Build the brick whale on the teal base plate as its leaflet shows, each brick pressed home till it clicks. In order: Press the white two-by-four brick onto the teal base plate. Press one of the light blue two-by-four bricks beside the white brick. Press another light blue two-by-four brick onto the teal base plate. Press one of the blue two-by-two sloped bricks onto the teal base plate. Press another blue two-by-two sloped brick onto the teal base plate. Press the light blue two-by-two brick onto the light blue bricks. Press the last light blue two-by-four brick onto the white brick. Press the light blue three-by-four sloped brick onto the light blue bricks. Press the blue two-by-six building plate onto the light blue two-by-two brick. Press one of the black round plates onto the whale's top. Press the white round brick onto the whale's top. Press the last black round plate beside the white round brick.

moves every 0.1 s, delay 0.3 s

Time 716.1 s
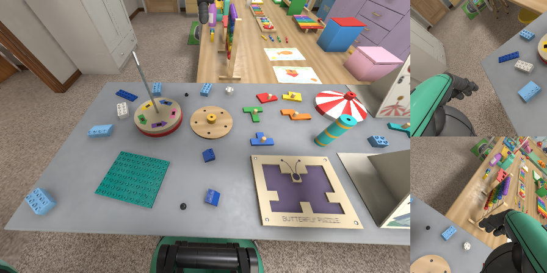C555 R499520335500600500502500600096t515488623i521606624m504606625r487607622l472604602e575500285 L388535297499600500497500400096t515512623i521394624m504394625r487393622l472396602e373544214 E502539

hold
E491497
E468490
E434480
E400470
E373462
E359458
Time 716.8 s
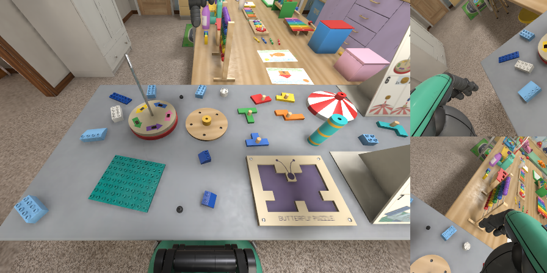C554 R493520335500600500496500600096t515488623i521606624m504606625r487607622l472604602e572501289 L384535290499600500503500400096t515512623i521394624m504394625r487393622l472396602e374544206 E498538

E359458
E374462
E403471
E440482
